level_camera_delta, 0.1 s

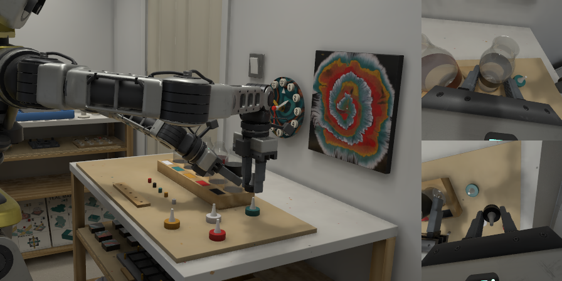R 110 339 1084, 0 100 1, 54 1 -84, 36. L 76 367 1234, 80 57 18, 22 0 -98, 50. Base. Camera 448, 1 21 98, 100 -3 0

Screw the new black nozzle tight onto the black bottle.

R491467539500491500490 L500501500500500500491 B500500500
